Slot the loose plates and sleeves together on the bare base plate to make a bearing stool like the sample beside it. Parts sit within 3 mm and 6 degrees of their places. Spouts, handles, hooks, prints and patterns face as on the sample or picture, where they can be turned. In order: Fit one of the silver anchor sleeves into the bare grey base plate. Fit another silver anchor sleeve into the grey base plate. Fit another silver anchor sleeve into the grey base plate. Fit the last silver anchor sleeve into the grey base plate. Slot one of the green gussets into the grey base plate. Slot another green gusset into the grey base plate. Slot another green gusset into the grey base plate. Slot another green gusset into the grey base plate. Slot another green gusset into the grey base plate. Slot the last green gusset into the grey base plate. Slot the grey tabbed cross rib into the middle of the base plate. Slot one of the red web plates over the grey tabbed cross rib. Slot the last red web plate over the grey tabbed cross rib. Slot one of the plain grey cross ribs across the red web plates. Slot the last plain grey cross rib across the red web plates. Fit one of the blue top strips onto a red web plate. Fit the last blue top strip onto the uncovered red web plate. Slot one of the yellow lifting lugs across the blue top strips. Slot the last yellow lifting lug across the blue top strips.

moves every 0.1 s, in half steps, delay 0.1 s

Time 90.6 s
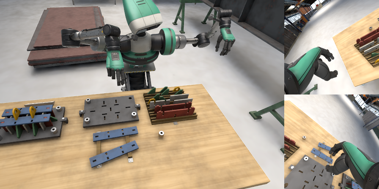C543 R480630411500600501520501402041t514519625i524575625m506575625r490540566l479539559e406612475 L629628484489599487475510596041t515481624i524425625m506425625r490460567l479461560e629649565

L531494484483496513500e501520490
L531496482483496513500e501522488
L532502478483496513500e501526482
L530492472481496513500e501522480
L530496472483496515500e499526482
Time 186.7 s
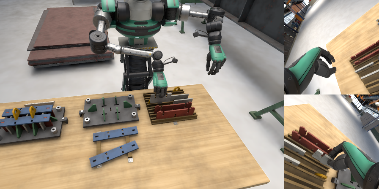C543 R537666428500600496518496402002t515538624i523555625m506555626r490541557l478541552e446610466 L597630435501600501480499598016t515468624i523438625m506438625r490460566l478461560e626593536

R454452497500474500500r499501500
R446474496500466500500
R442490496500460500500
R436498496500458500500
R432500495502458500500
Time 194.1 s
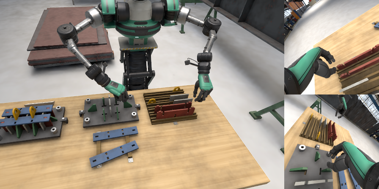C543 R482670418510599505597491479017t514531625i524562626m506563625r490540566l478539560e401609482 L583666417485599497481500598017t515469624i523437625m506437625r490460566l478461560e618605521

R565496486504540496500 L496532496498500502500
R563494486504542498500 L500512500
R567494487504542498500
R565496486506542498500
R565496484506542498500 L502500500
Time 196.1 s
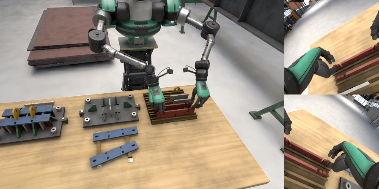C543 R535673405518598502518499402017t514531625i524562626m506563625r490540566l478539560e446609466 L582674415484599496481501598017t515469624i523437625m506437625r490460566l478461560e616609519

hold
hold
R498512500496500500500 L500512498498502500500
R496522502494500500500 L498524496496502498500
R498532502 L498532496
R500528500 L498532498498500500500
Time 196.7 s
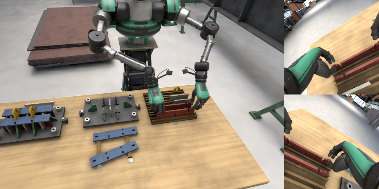C543 R534676405518598500518496402017t514531625i524562626m506563625r490540566l478539560e445610466 L582677415485599495482503598017t515469624i523437625m506437625r490460566l478461560e616610519

R500528500 L500532500
R500524500 L502526500
R500516502 L500514500
hold
hold
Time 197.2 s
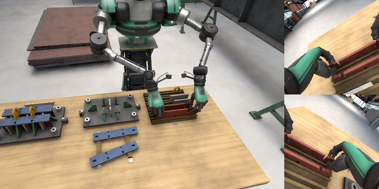C543 R535682405518598500518496402017t514531625i524562626m506563625r490540566l478539560e447614467 L582683415484599494482503598017t515469624i523437625m506437625r490460566l478461560e615613518

hold
L500500500
Rt501504500i500496500m500498500 Lt500498500i500503500m500503500
Rt501506500i500494500m500495500 L500502500t500496500i500505500m500505500
R500500500i500494500 Li500505500m500505500
R500502500t500505500i500494500m500495500 Lt500496500i500505500m500505500
Rt500505500i500499500m500495500 Lt500496500i500505500m500505500
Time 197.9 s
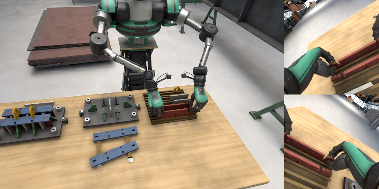C543 R535682405518598500518496402007t515536625i524557626m506558625r490540566l478539560e446614467 L582684415484599494482503598009t515466624i523442626m506442625r490460566l478461560e615613518

R500500500t500500499m500495500 Li500505500m500505500
Rt500507498i499494498m500498499 L500500500t501500500i500503500m500501500
Rt502518493i498488496m500494496r500500498l501501498 Lt501489496i499505497m500504497r500500499l500499499
Rt503529487i497485494m499489493r500500497 Lt503478491i498510495m499509494r500500497l501500497
Rt504531485i496484493m499488493l501500497 Lt504471487i497513494m499513493l501499497
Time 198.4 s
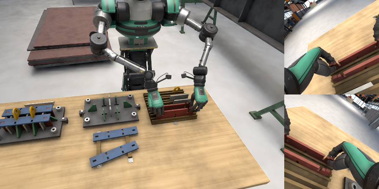C543 R535682405518598500518496402003t515537624i525555626m506555625r490541565l479539559e447614467 L582684415484599494482503598003t515464624i524445625m506445625r490460565l478461559e615613518

Rt503530486r500500497l501500497 Lr500500497
Rr500500497 Lt503473488i497514494r500500497l501499498
R500496502l500500498 L500496502l500500498
R500486502r500501497l500500498 L500486500r500500497l500500498
R500470500 L500470500
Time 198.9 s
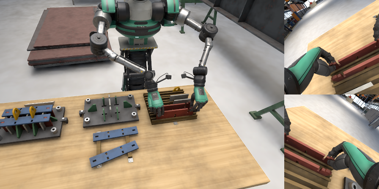C543 R535682405518598500518496402002t515538624i525555626m506555625r490540561l479540555e447614467 L582684415484599494482503598002t515463624i525446625m507446625r490460561l479460555e615613518

R500444500r500501497l500501498e488470493 L500444500r500499497l500499498
R498422502e485460491 L498424502
R496402504e483456491 L496400502
R488396503i495484493r500501498l500501499e474454494 L488394503r500499498l500499498
R460408503e450456499 L460406503
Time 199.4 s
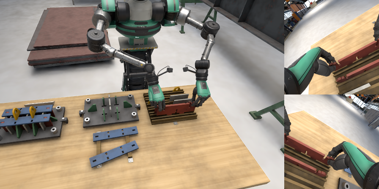C543 R534666406518598500518496402002t515538624i525555626m506555625r490541557l478540552e442605465 L582667414484599494481503598002t515463624i525446625m507446625r490459558l478459553e617606520

R428434503e427464505 L427434505
R402466503e407482516 L399464505r499499499
R389484504e404490523 L389482504
R385496506e401496533 L385496506
R387498506e405494540 L387498506
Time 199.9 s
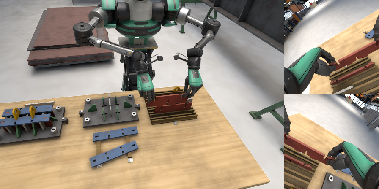C543 R514655406518598500518496402002t515538624i526554626m506555625r490542556l478541551e420600469 L562656415485599494481503598002t515463624i525446625m507446625r490457556l478458551e612604512

R389498506t504530486i494483492r500501500l500501499e411494544 L389498508
R389500506500498500500e416494548 L389498508
R387498506e422494553 L389496508
R387498506e426492557 L387496506
R387498506500500500500e432492559 L387498506
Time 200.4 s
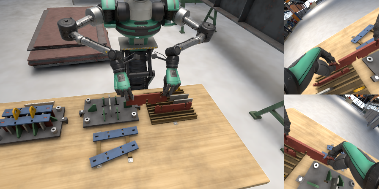C543 R489655407519598500519496402002t516538624i527554626m506555624r490543556l478542551e403599479 L537656417485599494481503598002t515463624i525446625m507446625r490457556l478458551e602606503

R389498506e438494562 L387498506
R389496506e446492560 L389496508
R389496506e452492561 L389496508
R389500506e456492561 L389500508
R393500507 L393500507
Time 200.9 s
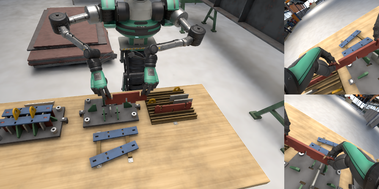C543 R461655408519598499518496402002t516538624i527554626m506555624r490543556l478542551e388597494 L508656418485599494481503598002t515463624i525446625m507446625r490457556l478458551e584607491

R409514506i493482492m500489495 L409514506
R432524503 L431524505498500500500
R460530501 L462530503e464508496
R484526501i498483492 L486524501
R498514502 L500512500
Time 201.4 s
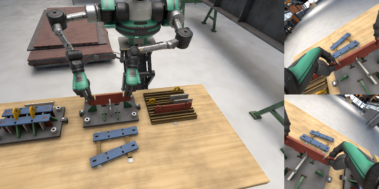C543 R440661409520598500519496402002t515538624i521554626m507555625r490543556l478542551e382597504 L487662419485599493481504598002t516463624i525446625m507446625r490457556l478458551e566610487

L504504502
hold
Lt503473487i495515493
hold
hold
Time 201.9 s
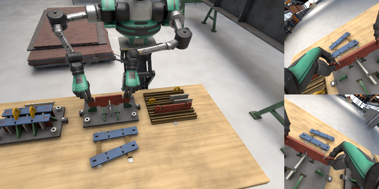C543 R440662409519598499519496402002t515538624i521554626m507555625r490543556l478542551e382597504 L487663419485599493481504598002t516463624i524446625m507446625r490457556l478458551e566610487

hold
R500502502500502502500 L504504498500502500500
R500510502500504502500 L504512496500504502500
R500522502 L504522496
R500528500 L504528498
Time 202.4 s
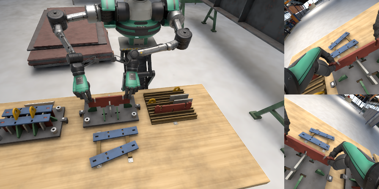C543 R440665409519598499517496402002t515538624i521555626m507555625r490543556l478542551e382598503 L488665418484598493483504599002t515462624i522445625m507446625r490457556l478458551e566611488

R500532500 L502532502
R498530500t503529486i499484493m498488493 L502530502
R498524502 L500524502
R500514502 L502516502
R500506502
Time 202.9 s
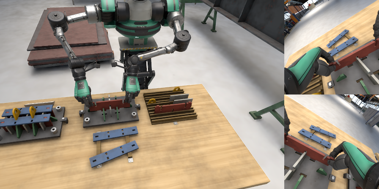C543 R440672409519598499517496402002t515538624i520555626m506555625r490543556l478542551e383599502 L488672418484598493483504599002t515462624i522445625m507446625r490457556l478458551e566615488

hold
R498496500
hold
Lt502474488i498515494
Rt502529487i501483493
hold
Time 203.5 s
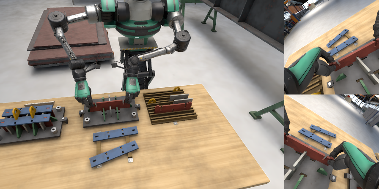C543 R440672409519598499517496402002t515538624i520555626m505555625r490543556l478542551e383600502 L488673418484598493483504599002t515462624i522445625m507446625r490457556l478458551e566615488

Ri498485493
Ri493487494m500489494
hold
R498496502498500500500i496485494 L502498502498500500500
R498496502496500500500
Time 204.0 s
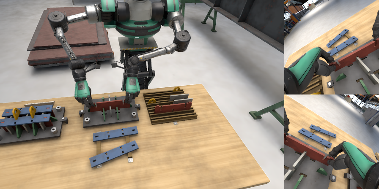C543 R440672409519598499517496402002t515538624i524555626m507555625r490543556l478542551e383600502 L488673418484598493483504599002t515462624i522445626m507446625r490457556l478458551e566615488

R498496502496500500500 L502498502496500500500
hold
R500496502498498500500 L502498502
hold
hold
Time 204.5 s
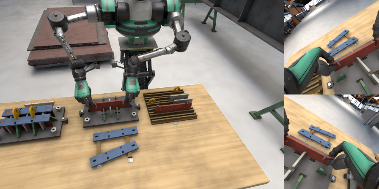C543 R440672409519598497517494402002t515538624i523555626m507555625r490543556l478542551e383600503 L488673418484598491483506598002t515462624i522445626m507446625r490457556l478458551e566615489

hold
Lt501474488
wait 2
R498498502 L502498502
R498502502498500500500 L500502504498500498500
R498508502 L500508504
R498510502 L502510502
R500510502 L502510502
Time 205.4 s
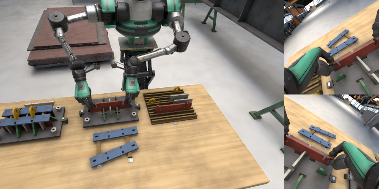C543 R440674409519598496517493402002t515538624i523555626m507555625r490543556l478542551e383600503 L487675418485598490483507598002t515462624i522445626m507446625r490457556l478458551e565616489

R500510502 L502510502
R498510502 L502510502e498498500
R498510502 L502508502
R498510502 L502508502
R498510502 L502510500
